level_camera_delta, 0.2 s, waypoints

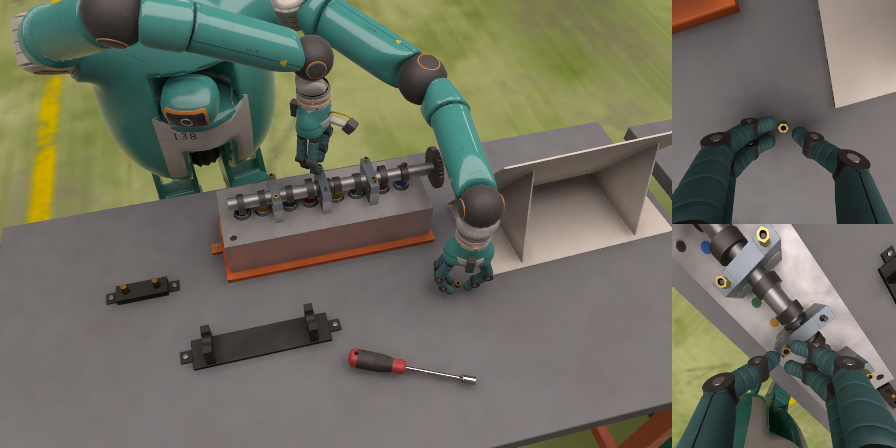R -44 815 806, 0 100 0, -41 0 -91, 7, tips 0 -13 145, 12 15 147, -12 7 144. L 230 974 624, 0 100 0, 100 0 -8, 17, tips 0 18 145, 12 -16 146, -12 -17 147. Base. Camera 991, -1 78 62, 100 1 0

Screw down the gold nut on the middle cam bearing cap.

R499501496500443500503t500499500i500501500m500504501 L500501500500500500501t500500500i500500500m500500500
